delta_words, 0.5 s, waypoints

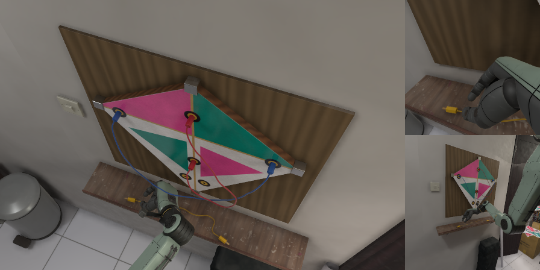R -191 1208 484, -64 76 16, 28 3 96, 5, tips 20 39 149, 22 73 150, 8 52 90, -13 49 79. Camera 2106, 0 85 52, 100 0 0

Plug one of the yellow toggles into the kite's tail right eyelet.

R right 0 close 5t500508500i501491500m500500500r500500500
